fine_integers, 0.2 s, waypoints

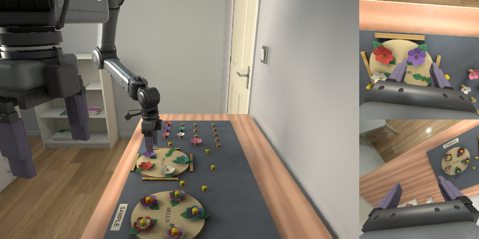R 325 -430 374, 0 0 -100, 0 100 0, 94. L 202 151 64, 0 0 -100, -14 99 0, 58. Base. Camera 580 -662 530, -28 89 -37, 96 29 -1
32545,-42971,37353,-7,-31414,-4,9400,20231,15122,6371,2126,-31326,-25,5835,0,0,0

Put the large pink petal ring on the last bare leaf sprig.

32544,-42958,37353,-6,-31416,1,9400,22914,17724,6739,1026,-31384,-27,5835,-5,11,1
